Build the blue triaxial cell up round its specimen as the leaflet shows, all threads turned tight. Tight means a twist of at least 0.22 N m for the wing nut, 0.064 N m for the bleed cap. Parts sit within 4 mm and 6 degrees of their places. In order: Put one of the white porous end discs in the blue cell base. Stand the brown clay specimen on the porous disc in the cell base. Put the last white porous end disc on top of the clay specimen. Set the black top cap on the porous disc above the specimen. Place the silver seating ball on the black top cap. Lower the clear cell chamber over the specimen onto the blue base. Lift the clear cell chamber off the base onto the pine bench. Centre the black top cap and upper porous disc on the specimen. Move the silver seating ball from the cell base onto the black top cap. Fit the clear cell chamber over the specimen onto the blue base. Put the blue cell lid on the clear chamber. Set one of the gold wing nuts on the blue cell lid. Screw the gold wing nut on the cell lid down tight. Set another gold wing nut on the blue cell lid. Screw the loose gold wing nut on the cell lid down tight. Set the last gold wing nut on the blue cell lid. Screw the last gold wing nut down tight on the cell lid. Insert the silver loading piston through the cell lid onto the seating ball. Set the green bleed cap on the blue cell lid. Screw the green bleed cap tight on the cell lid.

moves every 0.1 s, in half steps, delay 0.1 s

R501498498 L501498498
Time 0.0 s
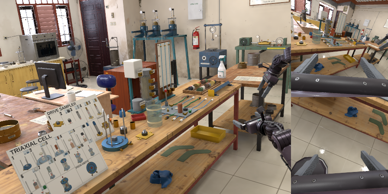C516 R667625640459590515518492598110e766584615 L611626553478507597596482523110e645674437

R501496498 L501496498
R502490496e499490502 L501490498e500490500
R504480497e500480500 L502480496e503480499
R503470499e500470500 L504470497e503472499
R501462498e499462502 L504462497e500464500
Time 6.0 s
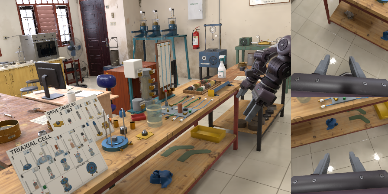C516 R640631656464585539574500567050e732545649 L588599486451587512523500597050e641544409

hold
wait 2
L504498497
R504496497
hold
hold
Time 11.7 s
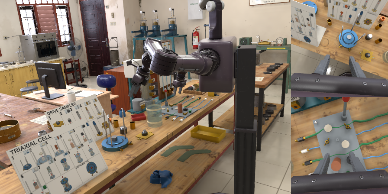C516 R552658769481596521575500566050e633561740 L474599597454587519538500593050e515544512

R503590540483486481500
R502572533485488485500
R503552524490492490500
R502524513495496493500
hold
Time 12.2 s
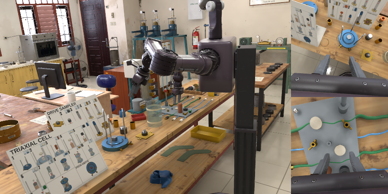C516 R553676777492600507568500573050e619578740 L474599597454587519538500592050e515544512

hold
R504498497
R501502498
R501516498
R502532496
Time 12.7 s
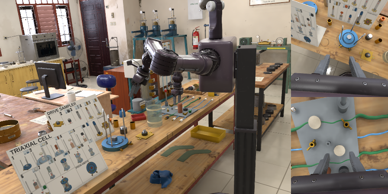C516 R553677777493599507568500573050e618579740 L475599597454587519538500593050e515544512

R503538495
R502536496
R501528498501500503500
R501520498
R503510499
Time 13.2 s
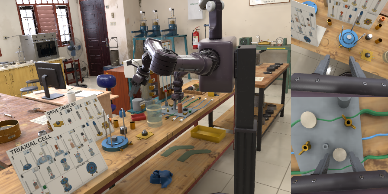C516 R553686777492599507568500573050e616583739 L475599597454587519538500593050e515544512

hold
hold
R500496496501500498482
hold
hold
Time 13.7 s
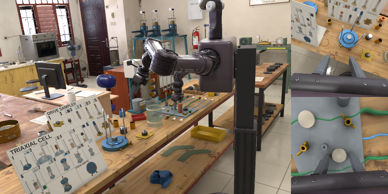C516 R553687776493599507568500573050e616583739 L475599597454587519538500593050e515544512

hold
hold
hold
hold
hold
R498470495501500503494
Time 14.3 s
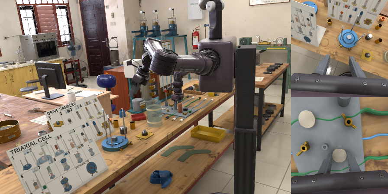C516 R553687776493599507568500573037e616583739 L475599597454587519538500593050e515544512

R495438488
R485422469500496500500
R469422444498490499500
R459432429499488497500
R452442421501486498500
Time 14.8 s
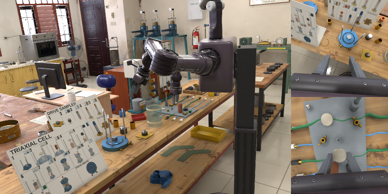C516 R546668766492599507564500577037e619577741 L475599597454587519538500593050e515544512

R450448417500486500500
R452448417500486500500
R452448417500486500500e459494505
R450448416498486499500e449486506
R451446418498486499500e443484505
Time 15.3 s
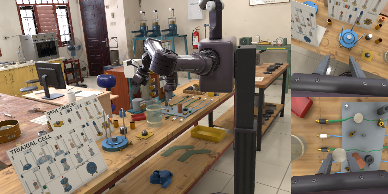C516 R532654743491599506553500585037e611575741 L475599597454587519538500593050e515544512

R450448416500486500500e436474504 L501500498
R450450416500486500500e430458503
R450450416500484500500e428450499
R450454416500484500500e422454492
R450460413500486500500e417458484
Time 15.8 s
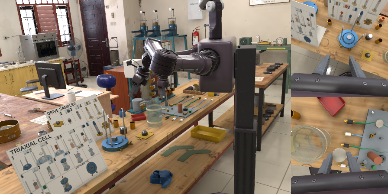C516 R518641720490599505540499592037e593565741 L474599597454587519538500593050e515544512

R449466410498486499500e419462478
R447468409498484499500e415456472
R447470409500484500500e416446463
R446472411499484502500e419438453
R447472409499484502500e422434443
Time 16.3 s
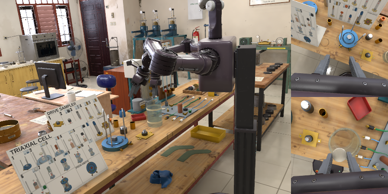C516 R503633696490599503526500596037e571551732 L474599597454587519538500593050e515543512

R447470409500484500500e425438433
R446468411500484500500e429436422
R448472412500486500500e435448419
R448472412499486502500e441470420
R450472413499484502500e448482421
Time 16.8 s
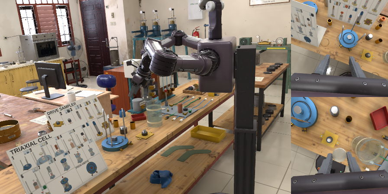C516 R488625671490599502512499599037e552536712 L474599597454587519538500593050e515544512

R461476430499486502500e460480428
R472482451499492502500e474482444
R487490474499496502500
hold
hold
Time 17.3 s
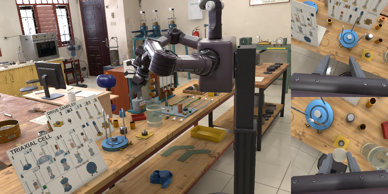C516 R480622659489599501505499600037e546532701 L474599597454587519538499593050e515544512

hold
hold
hold
hold
R505498503
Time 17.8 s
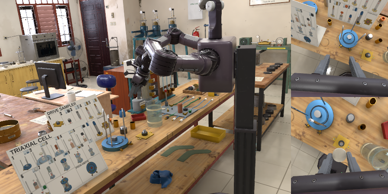C516 R481622659489599501505500600037e546532701 L474599597454587519538499593050e515544512

hold
hold
hold
hold
B502503500
B508511500
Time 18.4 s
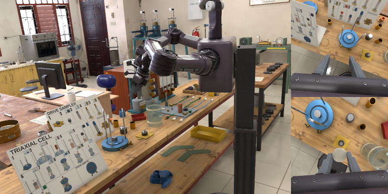C516 R481622659489599501505500600037e546532701 L474599597454587519538500593050e514544512

B516522499
R495502497501500498500 B524533499
R492504493 B530541499
B533546498
B535549498
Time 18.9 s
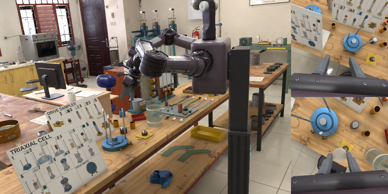C516 R464622650490599501505500600037e527532688 L457599587454587519538500592050e495544500

B534547498
B530542499
B525535499
B519527499
B511515499
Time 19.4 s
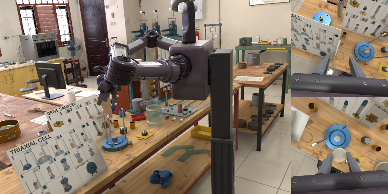C516 R440622635490599501506499600037e505532675 L432599572454587520539499592050e471543487

hold
hold
hold
hold
hold
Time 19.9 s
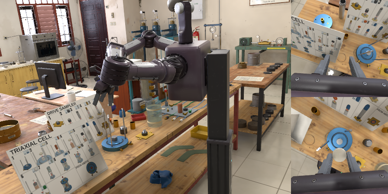C516 R439621634489599501506500600037e504532675 L432598572454586520539500592050e470543486

hold
hold
hold
hold
R507522504 L505498503
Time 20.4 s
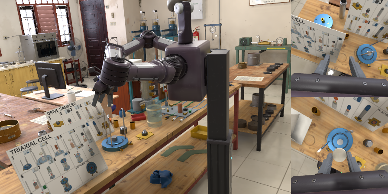C516 R438622633490599501506499600037e504532674 L430599571454587520539499592050e470544486

R505552503
R504574502
R504586502
R504594502
R505600503
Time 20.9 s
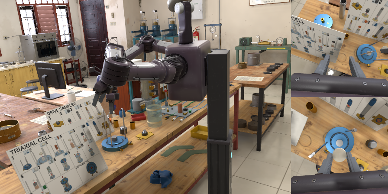C516 R438640634490599501506499600037e500544674 L430599571454587520539499592050e470544486

R504600502
R504598502
R504584502
R502568501
R502548501
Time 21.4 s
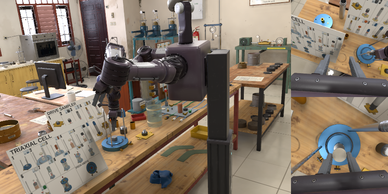C516 R438666634490599501506499600037e497559670 L430599571454587520539500592050e470544486

R504532500
R504522500
R504514502500500500513
R502506501
R502502501
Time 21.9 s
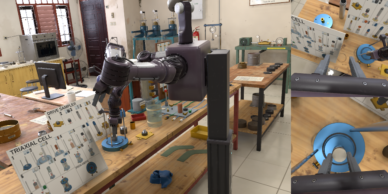C516 R438673634490599501506499600037e497563669 L431599571454587520539500592050e470544486

L502498501
hold
hold
hold
hold
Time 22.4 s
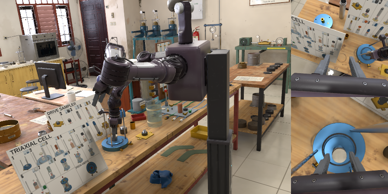C516 R438674634490599501506499600050e497563669 L430599571454587520539500592050e470544486

hold
hold
hold
hold
R504470500e501480503
R504438500e502456508
